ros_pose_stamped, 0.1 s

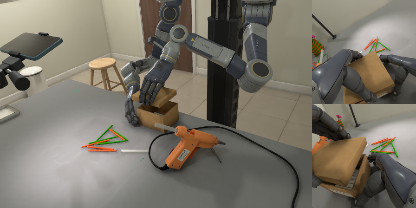R 512 -56 33, 0 81 -59, 100 0 0, 96, tips 15 -22 118, 20 116 118, 4 116 120, -12 116 116, -27 109 99. L 512 -20 125, 5 -19 -98, -100 -1 -5, 96, tips 15 17 120, 22 -105 124, 4 -104 126, -12 -104 122, -28 -105 101. Camera 1135 519 551, -66 -56 -50, -60 79 -9
right_pose: {position: {x: 0.5117, y: -0.0558, z: 0.0331}, orientation: {x: -0.630, y: -0.630, z: -0.320, w: 0.322}}
right_gripper: {position: 0.0960}
right_thumb: {thumb_x: 0.0145, thumb_y: -0.0216, thumb_z: 0.1180}
right_index: {index_x: 0.0200, index_y: 0.1159, index_z: 0.1181}
right_middle: {middle_x: 0.0044, middle_y: 0.1161, middle_z: 0.1200}
right_ring: {ring_x: -0.0124, ring_y: 0.1158, ring_z: 0.1160}
right_little: {little_x: -0.0274, little_y: 0.1093, little_z: 0.0989}
left_pose: {position: {x: 0.5124, y: -0.0198, z: 0.1248}, orientation: {x: 0.705, y: -0.702, z: 0.087, w: 0.049}}
left_gripper: {position: 0.0960}
left_thumb: {thumb_x: 0.0154, thumb_y: 0.0175, thumb_z: 0.1200}
left_index: {index_x: 0.0215, index_y: -0.1050, index_z: 0.1241}
left_middle: {middle_x: 0.0043, middle_y: -0.1036, middle_z: 0.1256}
left_ring: {ring_x: -0.0123, ring_y: -0.1036, ring_z: 0.1220}
left_little: {little_x: -0.0280, little_y: -0.1054, little_z: 0.1011}

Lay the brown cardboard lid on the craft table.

right_pose: {position: {x: 0.5118, y: -0.0560, z: 0.0331}, orientation: {x: -0.630, y: -0.630, z: -0.320, w: 0.322}}
right_thumb: {thumb_x: 0.0133, thumb_y: -0.0228, thumb_z: 0.1174}
right_index: {index_x: 0.0202, index_y: 0.1164, index_z: 0.1178}
right_middle: {middle_x: 0.0045, middle_y: 0.1175, middle_z: 0.1193}
right_ring: {ring_x: -0.0124, ring_y: 0.1174, ring_z: 0.1149}
right_little: {little_x: -0.0277, little_y: 0.1147, little_z: 0.0948}
left_pose: {position: {x: 0.5125, y: -0.0196, z: 0.1247}, orientation: {x: 0.706, y: -0.702, z: 0.086, w: 0.049}}
left_gripper: {position: 0.0914}
left_thumb: {thumb_x: 0.0134, thumb_y: -0.0005, thumb_z: 0.1230}
left_index: {index_x: 0.0210, index_y: -0.0844, index_z: 0.1288}
left_middle: {middle_x: 0.0047, middle_y: -0.0959, middle_z: 0.1262}
left_ring: {ring_x: -0.0124, ring_y: -0.0976, ring_z: 0.1230}
left_little: {little_x: -0.0280, little_y: -0.1055, little_z: 0.1010}
